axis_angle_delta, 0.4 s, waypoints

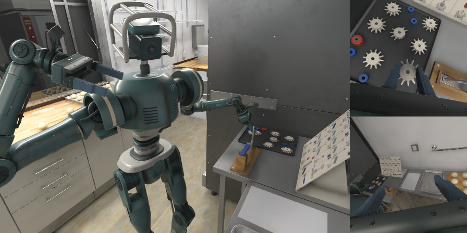R 230 -243 553, 67 64 -37, 67 -74 -8, 110. L 229 596 80, 51 22 -84, 40 -91 1, 34. Base. Camera 721 -463 677, -68 60 -41, 68 73 -5

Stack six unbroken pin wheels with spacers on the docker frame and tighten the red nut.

right position: 0.0 0.0 0.0
left position: 3.4 -7.4 12.2; rotation: 0.01 0.00 -1.00 19.7; gripper: 0.0
base: 0.0 0.0 0.0
